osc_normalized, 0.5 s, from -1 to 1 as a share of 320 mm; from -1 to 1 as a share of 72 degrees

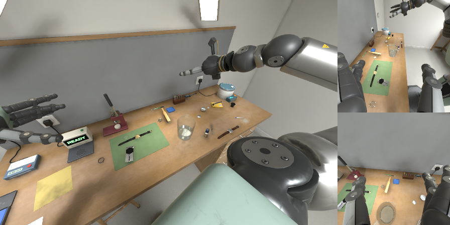R 470 -499 466, 91 -9 -40, -5 -99 10, 126, tips 0 -76 145, 23 102 129, 0 74 147, -23 102 129. L 495 52 440, -10 -93 -34, -99 11 -1, 126, tips 0 76 145, 23 -103 129, 0 -74 147, -23 -103 129. Base. Head -39 41. Camera 119 -54 669, 58 -47 -66, -63 -78 0

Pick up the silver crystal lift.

[0.000, -0.002, -0.001, 0.000, 0.000, 0.000, -1.00, 0.000, 0.000, 0.000, 0.000, 0.000, 0.000, 0.000, 0.000, 0.000, 0.000, 0.000, 0.000, 0.000, -0.002, 0.000, 0.000, 0.000, 0.000, -1.00, 0.000, 0.000, 0.000, 0.000, 0.000, 0.000, 0.000, 0.000, 0.000, 0.000, 0.000, 0.000, -0.197, -0.455, 0.030, 0.000, 0.000]
